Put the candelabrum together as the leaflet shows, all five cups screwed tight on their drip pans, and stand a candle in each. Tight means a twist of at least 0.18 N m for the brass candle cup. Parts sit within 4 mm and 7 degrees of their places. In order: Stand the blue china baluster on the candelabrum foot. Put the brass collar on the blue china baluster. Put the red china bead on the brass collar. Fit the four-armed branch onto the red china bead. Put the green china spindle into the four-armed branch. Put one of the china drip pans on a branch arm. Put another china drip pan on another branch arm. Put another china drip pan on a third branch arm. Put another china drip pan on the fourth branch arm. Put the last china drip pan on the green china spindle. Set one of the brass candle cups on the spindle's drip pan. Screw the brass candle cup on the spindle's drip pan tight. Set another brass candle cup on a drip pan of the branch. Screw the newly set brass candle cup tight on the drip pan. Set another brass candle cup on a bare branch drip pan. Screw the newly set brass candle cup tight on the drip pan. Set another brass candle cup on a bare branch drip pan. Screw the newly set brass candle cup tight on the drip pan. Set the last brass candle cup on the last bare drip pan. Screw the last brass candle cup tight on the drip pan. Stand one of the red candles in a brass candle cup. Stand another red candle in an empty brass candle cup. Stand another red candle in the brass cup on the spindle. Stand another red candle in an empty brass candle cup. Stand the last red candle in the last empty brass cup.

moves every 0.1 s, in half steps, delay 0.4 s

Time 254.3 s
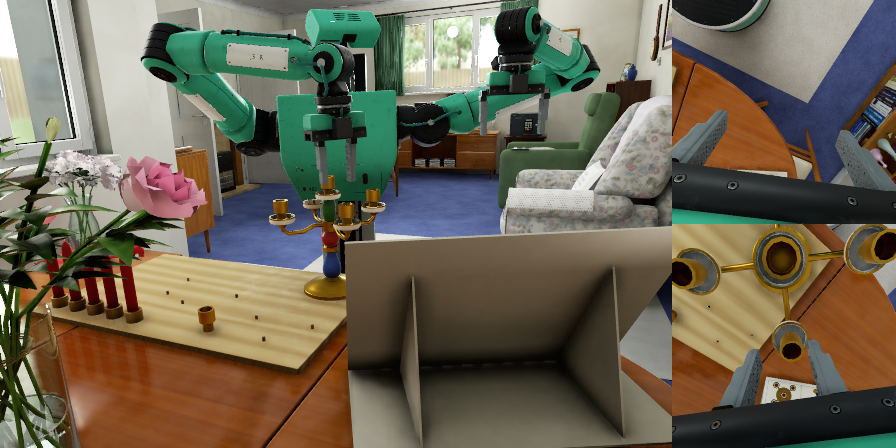C516 R499544473501600500589499545046e414480511 L597529507500600501599500489110e659493573

R426566476498450501500e452546503
R424564477498450501500e454544507
R424564477500450500500e458544507
R423566480500450500500e459544508
R422564483498450501500e457538514
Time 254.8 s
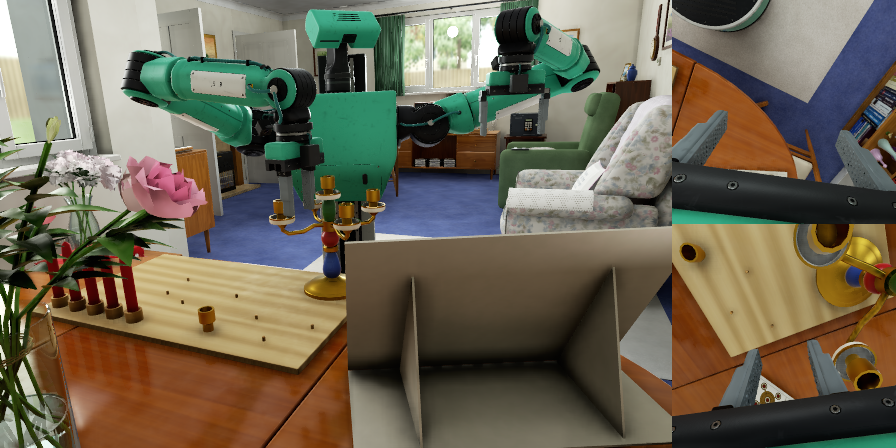C516 R483555461500600501558499581046e402492510 L597529507500600501599500489110e659494574

R421564488498450501500e457540517
R420562491500452500500e455536522
R419562494500452500500e456534524
R420558495498454501500e459530525
R435548497500464500500
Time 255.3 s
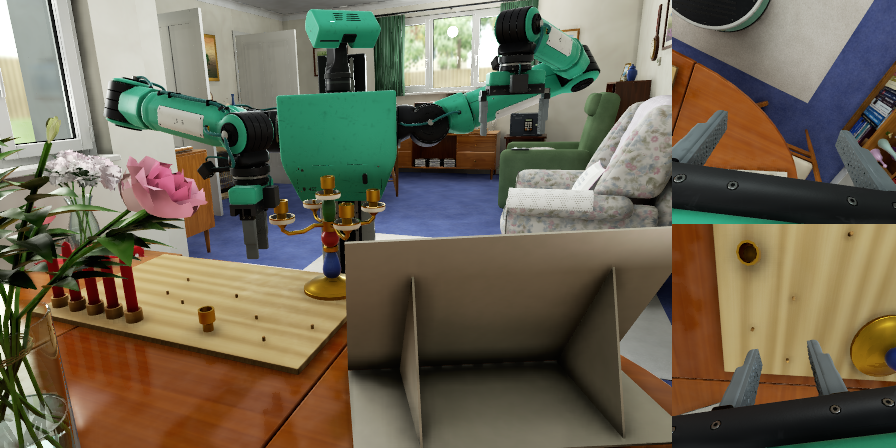C516 R461573454500600501512499599046e390504513 L597529507500600501599500489110e660494573

R453534498500474500500
R477518499498486501500
hold
R499500503500500500500
hold
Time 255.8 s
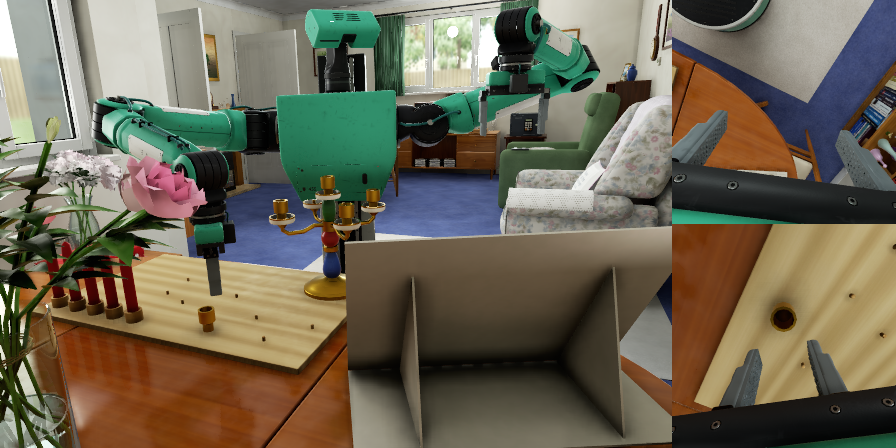C516 R441588452500600501471499596046e379514518 L597529507500600501599500489110e660494573

hold
R500516500
R500530500
R498540501
R496540502497500499500
